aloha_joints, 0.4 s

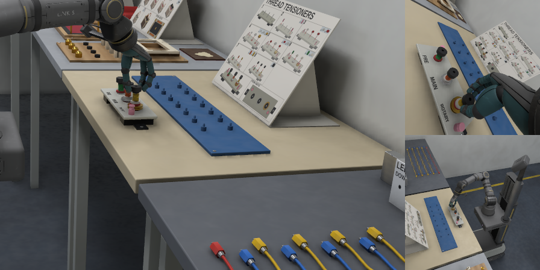R joints 102 64 111 122 -57 55 0, 426 -68 81, 0 0 -100, 91 42 0, 27, tips 13 20 105, 20 59 106, 5 59 105. Torso joints 439. Base. Camera 35 -1536 470, 34 89 -31, 94 -33 8
[1.781, 1.111, 1.936, 2.122, -0.997, 0.965, 0.004, 0.33, 0.013, 0.020, 0.105, 0.020, 0.059, 0.106, 0.005, 0.059, 0.105, 0.439, 0.000, 0.000, 0.000]

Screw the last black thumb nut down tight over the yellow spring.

[1.397, 1.394, 1.903, 1.687, -0.793, 1.529, -0.987, 0.32, 0.013, 0.020, 0.105, 0.020, 0.059, 0.106, 0.005, 0.059, 0.105, 0.438, 0.000, 0.000, 0.000]
